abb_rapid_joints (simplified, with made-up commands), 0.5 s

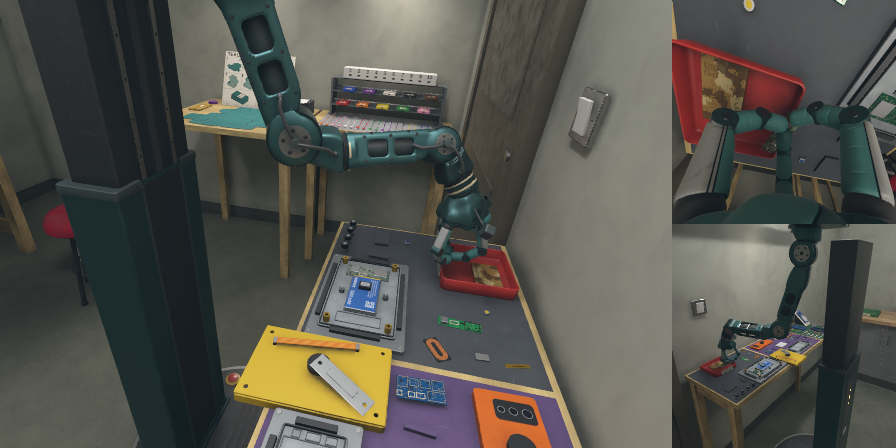R joints -20 11 83 -22 -61 -145, 489 112 889, 0 -1 -100, -98 18 0, 7, tips 0 -5 134, 14 8 136, -13 7 136. Torso joints 829. Base. Camera 360 -562 1305, -15 87 -48, 98 20 6
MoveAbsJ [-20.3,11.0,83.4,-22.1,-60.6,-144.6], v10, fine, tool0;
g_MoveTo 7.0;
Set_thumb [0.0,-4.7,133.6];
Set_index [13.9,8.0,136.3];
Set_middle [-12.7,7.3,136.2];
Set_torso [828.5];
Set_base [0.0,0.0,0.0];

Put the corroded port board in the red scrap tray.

MoveAbsJ [-20.8,15.2,77.4,-16.6,-55.6,-154.0], v80, fine, tool0;
g_MoveTo 0.0;
Set_thumb [0.0,-5.1,133.2];
Set_index [8.0,5.1,132.4];
Set_middle [-6.9,4.5,132.2];
